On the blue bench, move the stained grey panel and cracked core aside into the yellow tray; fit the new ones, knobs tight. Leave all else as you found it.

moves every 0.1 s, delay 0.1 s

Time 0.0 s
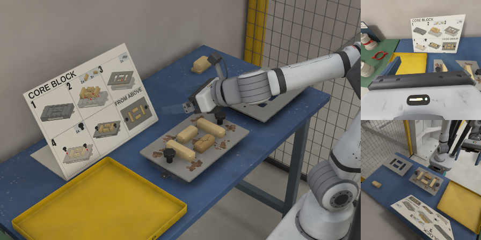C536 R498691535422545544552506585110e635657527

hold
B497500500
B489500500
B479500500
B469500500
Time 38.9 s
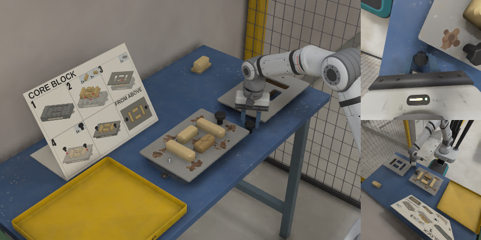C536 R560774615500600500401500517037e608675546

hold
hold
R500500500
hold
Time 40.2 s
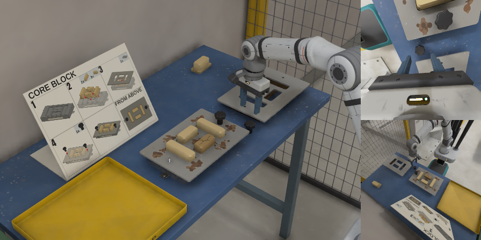C536 R558754615500600500442500581052e610671542

R460496498499546500500
R457500497499545501500
R462504497500543501500
R473511498500541501500
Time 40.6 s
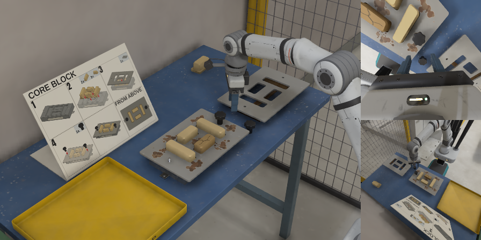C536 R542751614500600499505501600052e601676544

R485512500500531500500
R494506500500515500500
hold
hold
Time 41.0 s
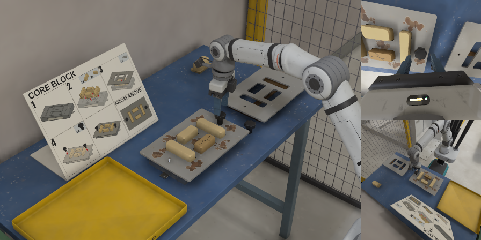C536 R534755613500600499546500589052e596680546

hold
R500508500
R500516500500501500500
R500520500
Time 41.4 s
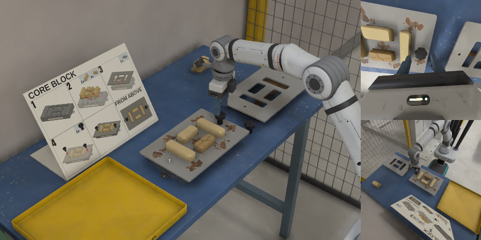C536 R534756613500600499547500588052e596680546

R501517500
R501510500
R500503500
hold
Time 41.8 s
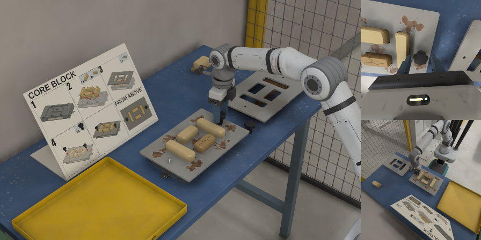C536 R534763613500600499547500588052e595682547

hold
R500499500500500500460
R500500500500500500460
R500500500500500500460
R501500500500500500460
R501499500500500500460
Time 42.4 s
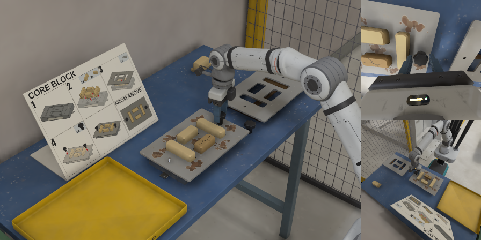C536 R534763613500600499547500588041e595682547

hold
R501499500500496500500
R501499500500475500500
R501499500500452500500
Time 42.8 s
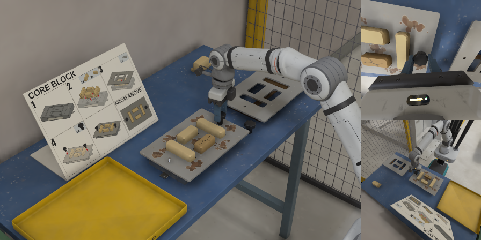C536 R534763613500600499546501589037e595682547

R501499500500441500500
R501499500500439500500
R501499500500439500500
R501499499501438500500
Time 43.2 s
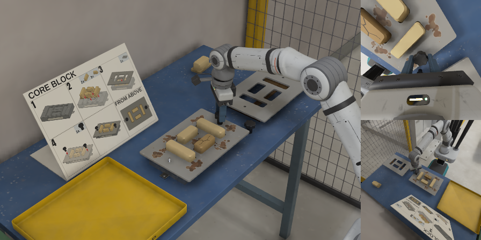C536 R534763613500600499470501595037e595682547

R501499499501438500500
R501499499501439500500
R501499499501439500500
R501499499501438500500
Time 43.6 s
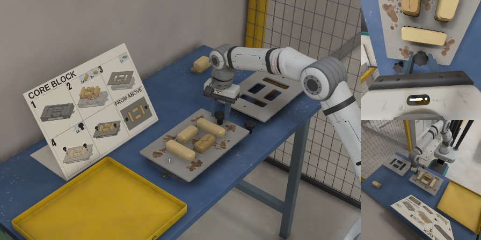C536 R534763613500600499407501536037e595682547

R501499499501438500500
R501499499501439500500
R501499499501439500500
R501499499501438500500
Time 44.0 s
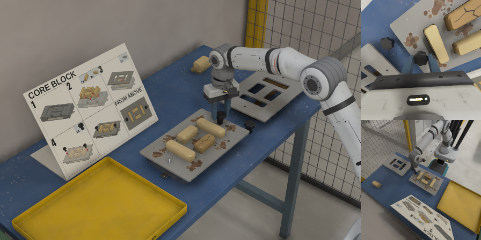C536 R534763613500600499414500450037e595682547

R501499499501438500500
R501499499500439500500
R501499499500439500500
R501499500500438501500
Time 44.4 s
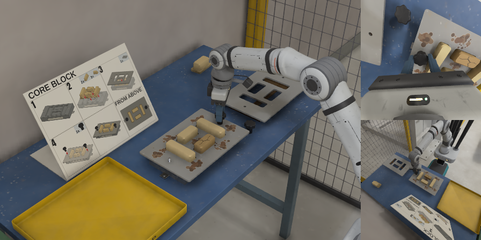C536 R534763613501600499485499401037e595682547

R501499500500438501500
R501499500500439500500
R501499500500439500500
R501499500500438501500
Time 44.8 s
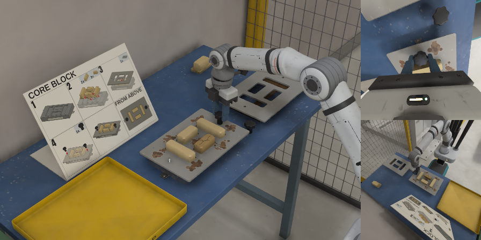C536 R534763613501600499568499427037e595682547

R501499500500438500500
R501499500500443500500
R501499500500464501500
hold
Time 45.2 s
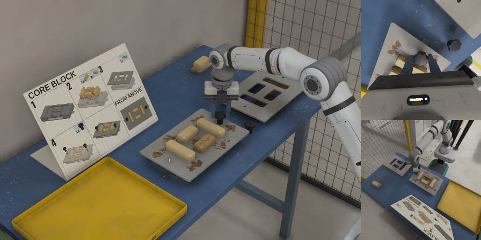C536 R534763613500600499600500506037e595682547

R501499500500498500500
hold
hold
R501499500500500501510
R501499500500500501509
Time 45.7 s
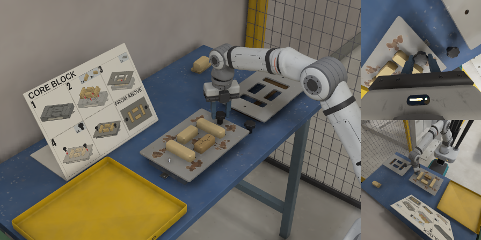C536 R534763613500600499598500518037e595682547

hold
hold
R500500499500504500500
R500500499500525500500
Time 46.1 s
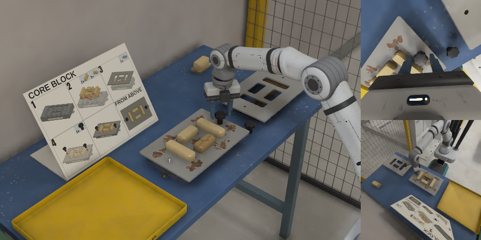C536 R534763613500600499598501518046e596681547

R500500500500548500500
R500500500500559500500
R500500500499561500500
R500500500499561500500
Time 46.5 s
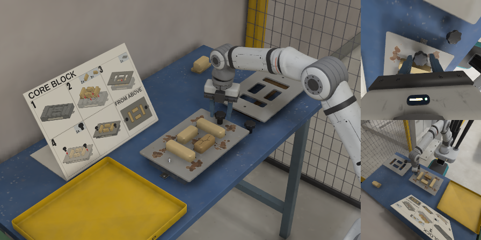C536 R534763613500600500592500462046e596681546

R500500500500561500500
R500500500500561500500
R500499499500561500500
R500500500499561500500
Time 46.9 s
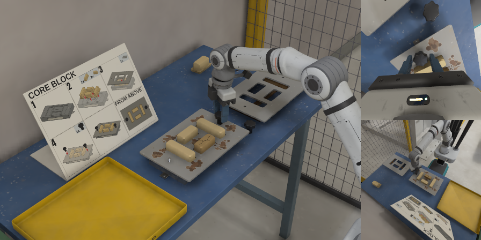C536 R534763613500600500538500408046e595681546

R500500500499561500500
R500500500500561500500
R500499500500561500500
R500499500500561500500
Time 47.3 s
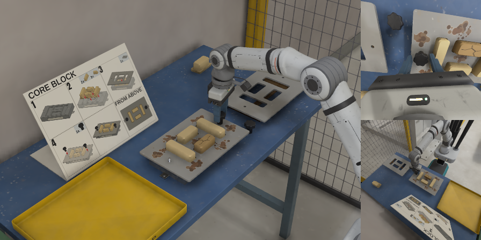C536 R534763613500600499442500418046e595682547

R501500500500562501500
R500500500500562501500
R500499500499561500500
R500500500499561500500
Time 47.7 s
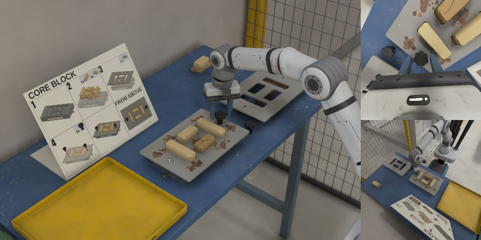C536 R534763613500600500400500495046e596681546

R500500500500561500500
R500499499500561500500
R500500500500561500500
R500500500500561500500
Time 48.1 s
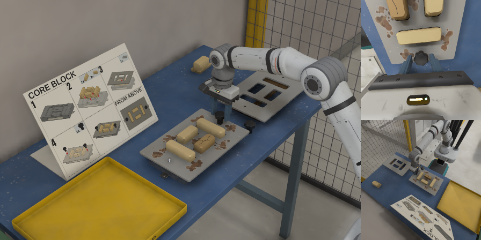C536 R534763613500600499425501567046e595682547

R500499500500561500500
R500499500500561501500
R500500500500557501500
R501500500500536500500
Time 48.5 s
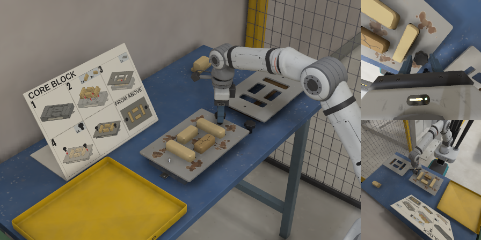C536 R534763613500600499517501599046e595682547

R501500500500514500500
R500500500
hold
R500500499500499499460
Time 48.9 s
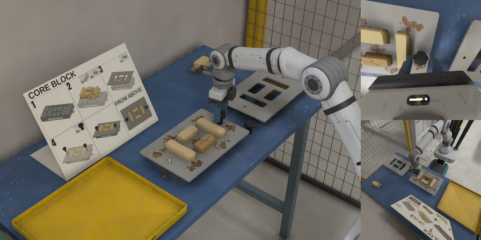C536 R534763613500600499548501588046e596681547

R500500500500500499460
R500500500500500500460
R500500500500500501460
R500500500500500500490
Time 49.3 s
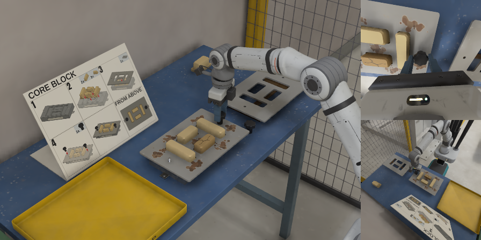C536 R534763613500600499547500588038e595682547

R500500500500500500490
R500500500500496500490
R500500500500475500500
R500500500500452500500
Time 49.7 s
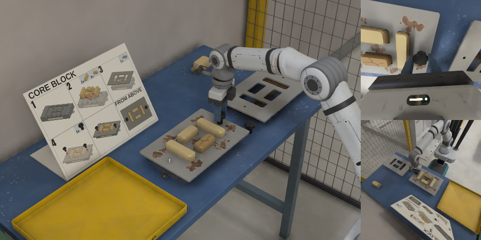C536 R534763613500600499546500589037e595682547

R500499500500441500500
R500499500500439500500
R500499499500439500500
R500499499500439500500
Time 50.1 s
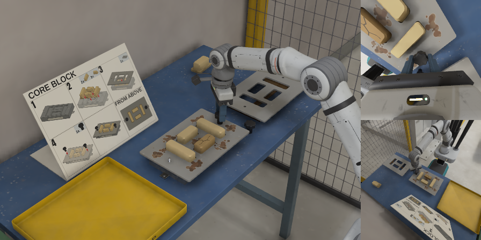C536 R534763613500600499470501595037e595682547

R500499499500439500500
R500499499501439500500
R501499499501439500500
R501500499501438500500
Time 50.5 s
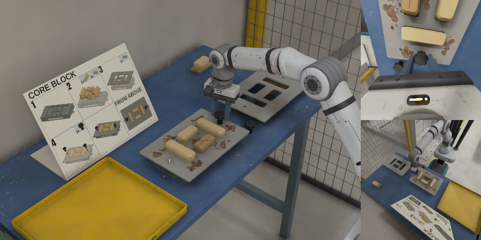C536 R534763613500600499407501536037e595682547

R501500499501438500500
R501500499501439500500
R501500499501439500500
R501500499500439500500
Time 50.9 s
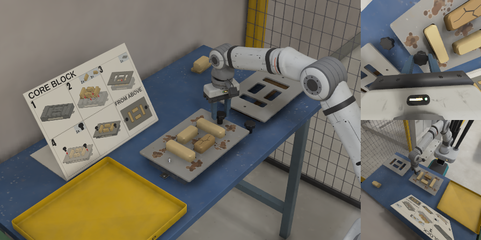C536 R534763613500600499414500450037e595682547

R501500499500439500500
R501500499501439500500
R501500499501438500500
R501500499500438500500
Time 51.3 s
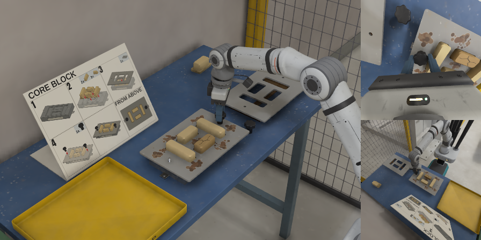C536 R534763613500600499485499401037e595682547

R501499500501439500500
R501499500501439500500
R501499500501439500500
R501499500501439500500
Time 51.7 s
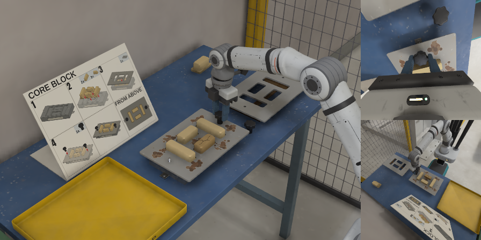C536 R534762613500600499568499427037e595682547

R501499500501439500500
R501499500500443501500
R501500500500463501500
hold
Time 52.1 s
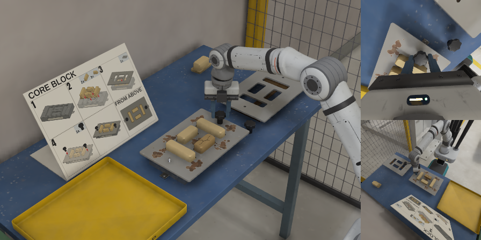C536 R534762613501600499600500506037e595682547

hold
hold
R501500500500500501510
R501500500500500500509
hold
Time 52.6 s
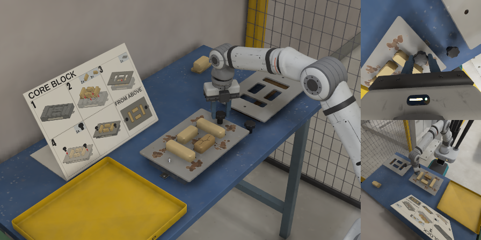C536 R534762613500600499598500518037e595682547

hold
R500499500
hold
R500499500500513501500
R500500500500537501500
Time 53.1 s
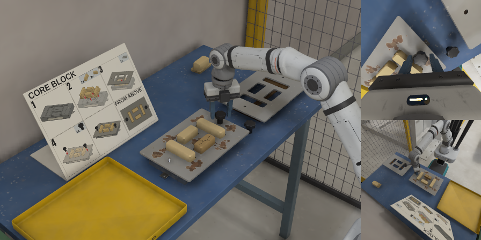C536 R534762613500600499598500518046e595682547

R500500500500555500500
R500500500500561500500
R500500499500561500500
R500499499500561500500
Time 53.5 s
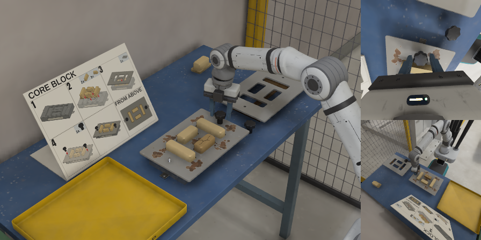C536 R534762613500600499587500452046e596681547

R500500500499561500500
R500500500499561500500
R500500500499561500500
R500499500500561500500
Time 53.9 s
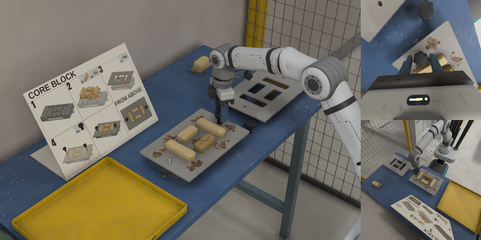C536 R534762613500600499517499401046e595681547

R500500500500561500500
R500500500500561500500
R500500500500561500500
R500500500500561500500
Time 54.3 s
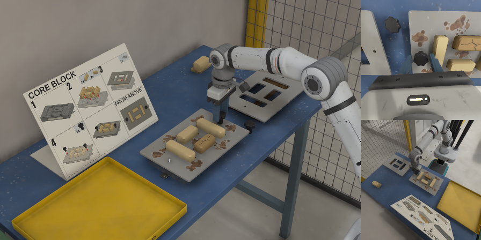C536 R534762613500600499434500425046e595681547

R500500500500561501500
R500500500500561501500
R501499500499562500500
R501499500499562500500
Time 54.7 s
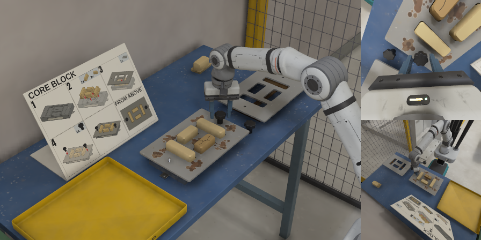C536 R534763613500600500400500505046e595681546

R500500500500561500500
R500500499500561500500
R500500499500561501500
R500500500500561501500
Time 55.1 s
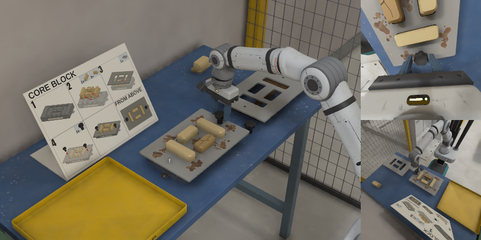C536 R534762613500600499442501582046e595682547

R500499500500561500500
R500499500500561500500
R500500500500548500500
R501500500500524500500
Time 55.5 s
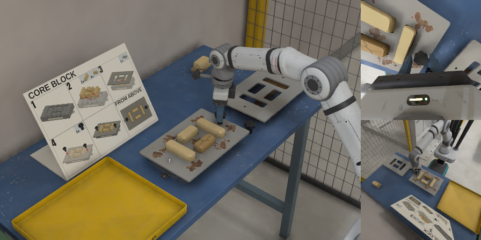C536 R534762613500600499528501596046e595681546

R500500500
hold
hold
R500500500500500500460
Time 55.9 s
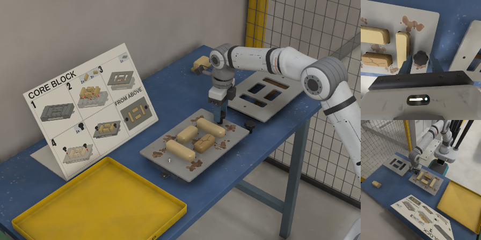C536 R534762613500600499547500588046e595681546

R500500500500500500460
R500500500500500500460
R500500500500500500460
R500500500500500500462
hold
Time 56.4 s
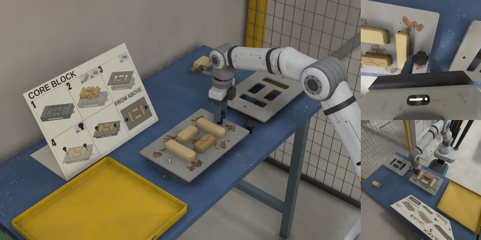C536 R534762613500600499547500588037e595681547

R500500500500486500500
R500499500500463500500
R500499500500446500500
R500499500500440500500
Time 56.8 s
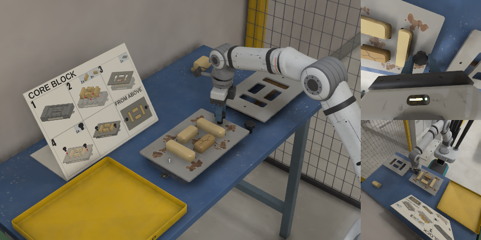C536 R534762613500600499525501597037e595682547

R500499500500439500500
R500499499500438500500
R500499499501438500500
R500499499501439500500
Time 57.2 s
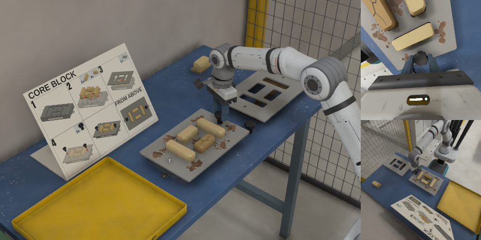C536 R534762613500600499440501580037e595682547

R500499499501439500500
R501499499501439500500
R501499499501439500500
R501499499501439500500
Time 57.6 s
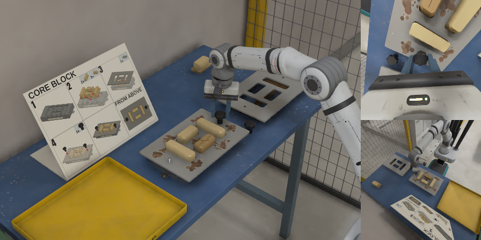C536 R534762613500600499400500503037e595682547

R501499499501438500500
R501499499501438500500
R501499499501439500500
R501499499500439500500
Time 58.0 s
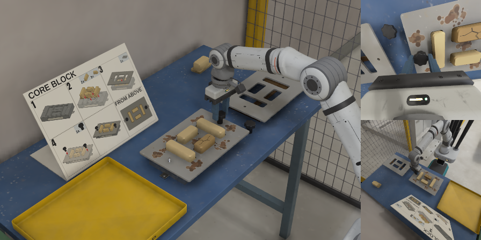C536 R534762613500600499435500424037e595682547

R501499499500439500500
R501499499500439500500
R501499500500439500500
R501499500500439500500
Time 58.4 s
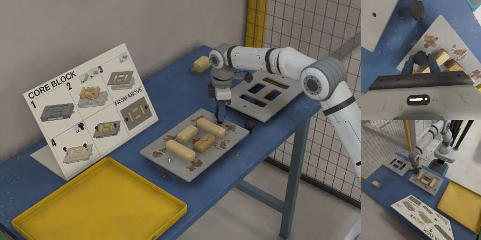C536 R534762613501600499519499402037e595682547

R501499500500439501500
R501499500500438501500
R501499500500438500500
R501499500500439500500
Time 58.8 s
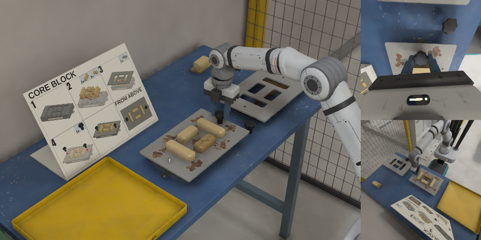C536 R534762613500600499589499454037e595682547

R501499500500453500500
R501499500500476500500
hold
hold
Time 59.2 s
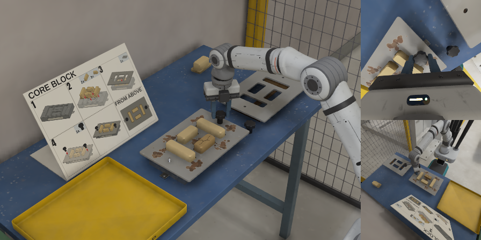C536 R534762613500600499598500517037e595682547

hold
R501500500500500500510
R501500500500500500509
hold
hold
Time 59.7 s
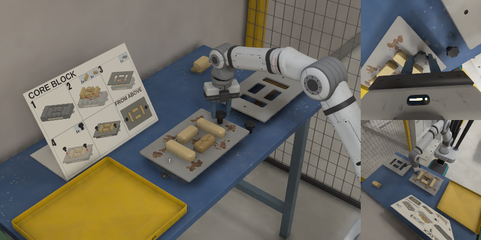C536 R534762613500600499598500518042e595681547

R499499500500513500500
R500499500500537500500
R500500499500555500500
R500500499500561501500
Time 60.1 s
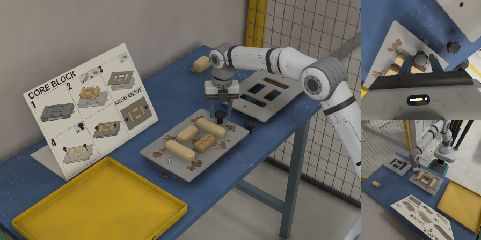C536 R534762613500600499600500504046e595682547

R500500500500561501500
R500500500500561500500
R500500500499561500500
R500500500499561500500
